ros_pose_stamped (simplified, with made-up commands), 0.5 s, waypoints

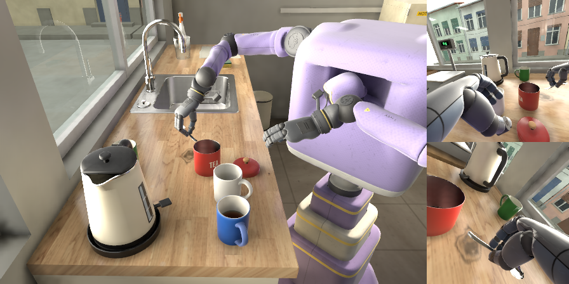R 449 -431 72, 2 6 -100, 98 -19 1, 3, tips 17 29 106, 26 48 106, 7 48 106. L 399 -99 160, 4 -62 -79, -96 18 -19, 36, tips 17 -14 106, 26 -66 106, 7 -66 106. Camera 992 276 579, -58 -62 -53, -72 69 -1
right_pose: {position: {x: 0.4494, y: -0.4307, z: 0.0721}, orientation: {x: -0.771, y: -0.636, z: -0.027, w: 0.015}}
right_gripper: {position: 0.0026}
right_thumb: {thumb_x: 0.0165, thumb_y: 0.0295, thumb_z: 0.1056}
right_index: {index_x: 0.0263, index_y: 0.0477, index_z: 0.1063}
right_middle: {middle_x: 0.0072, middle_y: 0.0477, middle_z: 0.1063}
left_pose: {position: {x: 0.3989, y: -0.0988, z: 0.1596}, orientation: {x: 0.580, y: -0.745, z: 0.272, w: 0.183}}
left_gripper: {position: 0.0365}
left_thumb: {thumb_x: 0.0169, thumb_y: -0.0142, thumb_z: 0.1057}
left_index: {index_x: 0.0263, index_y: -0.0663, index_z: 0.1063}
left_middle: {middle_x: 0.0072, middle_y: -0.0663, middle_z: 0.1063}

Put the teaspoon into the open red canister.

right_pose: {position: {x: 0.4703, y: -0.3625, z: 0.1786}, orientation: {x: -0.807, y: -0.512, z: -0.259, w: 0.137}}
right_gripper: {position: 0.0000}
right_thumb: {thumb_x: 0.0172, thumb_y: 0.0345, thumb_z: 0.1041}
right_index: {index_x: 0.0263, index_y: 0.0439, index_z: 0.1046}
right_middle: {middle_x: 0.0072, middle_y: 0.0467, middle_z: 0.1058}
left_pose: {position: {x: 0.3988, y: -0.0987, z: 0.1597}, orientation: {x: 0.580, y: -0.745, z: 0.272, w: 0.183}}
left_gripper: {position: 0.0362}
left_thumb: {thumb_x: 0.0174, thumb_y: -0.0136, thumb_z: 0.1057}
left_index: {index_x: 0.0263, index_y: -0.0661, index_z: 0.1062}
left_middle: {middle_x: 0.0072, middle_y: -0.0664, middle_z: 0.1063}
